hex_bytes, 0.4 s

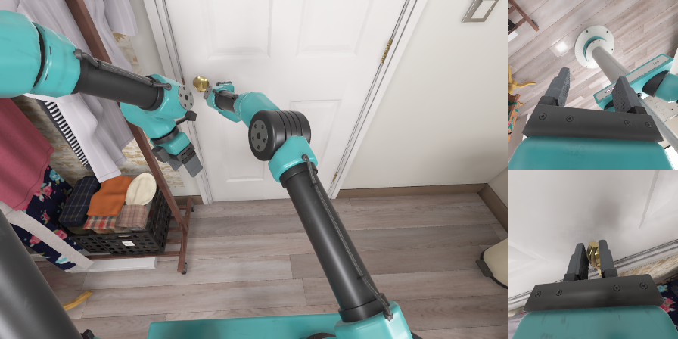R -135 566 902, -32 18 93, -7 98 -21, 21. L -185 507 433, 30 94 -14, 77 -32 -54, 70. Camera 1496, 0 77 64, 100 0 0

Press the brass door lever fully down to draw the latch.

7FC7FE7FC800800800FFF800801800800800800416
